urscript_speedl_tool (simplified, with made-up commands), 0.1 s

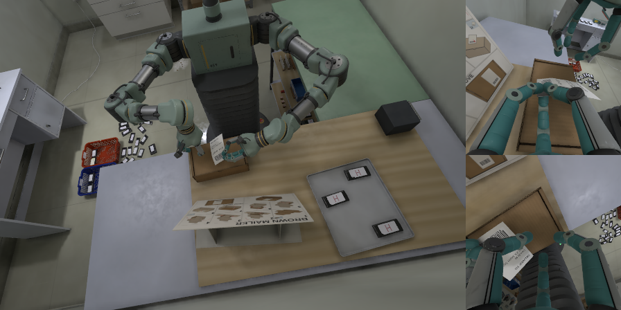R -253 764 398, -8 100 -2, -66 -4 75, 40, tips 0 -28 147, 24 14 146, -25 14 147. L -131 782 368, -89 43 -15, -41 -60 69, 1, tips 0 7 146, 5 -5 147, -11 -6 145. Base. Camera 1785, -12 90 42, 99 13 0

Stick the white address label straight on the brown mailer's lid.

right: speedl(in_tool([-0.029, -0.013, 0.009, 0.00, 0.00, 0.00]), a=5)
right: rq_move(182)
right: set_thumb([0.000, 0.000, 0.000])
right: set_index([0.000, 0.000, 0.000])
right: set_middle([0.000, 0.000, 0.000])
left: speedl(in_tool([-0.034, -0.028, 0.027, -0.07, -0.03, 0.12]), a=5)
left: rq_move(255)
left: set_thumb([0.000, 0.000, 0.000])
left: set_index([0.000, 0.000, 0.000])
left: set_middle([0.000, 0.000, 0.000])
set_base([0.000, 0.000, 0.00])
